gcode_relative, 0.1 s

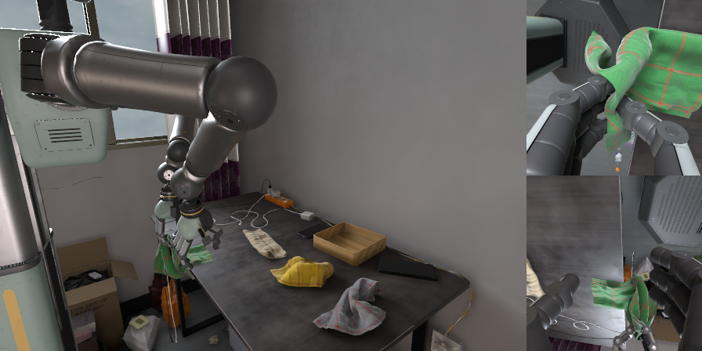R 310 -130 864, 14 30 -94, -98 -11 -18, 71, tips 0 -45 145, 23 44 147, 0 44 146, -23 44 147. L 254 85 822, -12 -2 -99, 99 10 -12, 0, tips 0 9 146, 23 1 146, 0 -8 149, -23 1 146. Base. Camera 146 -873 1255, 43 87 -23, 89 -45 -4

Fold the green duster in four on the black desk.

T1 G91 G1 X-0.6 Y0.3 Z-0.4 A0.2 B0.5 C0.0 S71.8
T2 G91 G1 X1.3 Y0.8 Z0.6 A0.0 B0.3 C0.0 S0.0
